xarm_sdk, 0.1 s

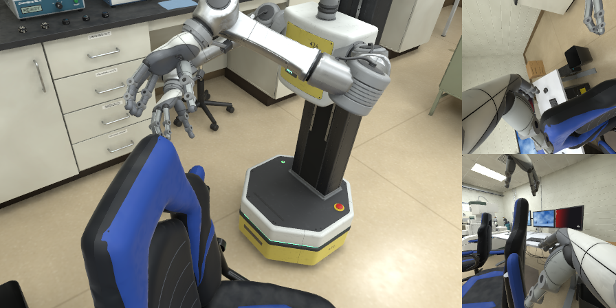R 672 65 906, 9 74 -67, 88 26 40, 104, tips 9 -10 133, 25 112 135, 7 113 135, -11 113 131. L 801 245 1140, 47 62 -63, -67 71 19, 104, tips 9 10 133, 25 -112 135, 6 -113 135, -11 -113 131. Camera 1085 823 1552, -48 -60 -64, -80 59 4
right.set_servo_cartesian([671.9, 65.3, 905.9, 148.8, -38.7, 127.3])
right.set_gripper_position(850)
right.move_thumb(8.8, -10.0, 133.1)
right.move_index(24.9, 112.2, 134.9)
right.move_middle(6.5, 112.7, 135.3)
right.move_ring(-11.4, 113.1, 131.3)
left.set_servo_cartesian([801.3, 245.5, 1139.8, 162.9, 48.8, -149.7])
left.set_gripper_position(850)
left.move_thumb(8.8, 9.9, 133.1)
left.move_index(24.9, -112.4, 134.9)
left.move_middle(6.5, -112.6, 135.3)
left.move_ring(-11.3, -113.2, 131.3)

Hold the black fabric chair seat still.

right.set_servo_cartesian([672.0, 65.2, 905.8, 148.9, -38.7, 127.2])
left.set_servo_cartesian([801.4, 245.5, 1139.8, 162.9, 48.7, -149.7])
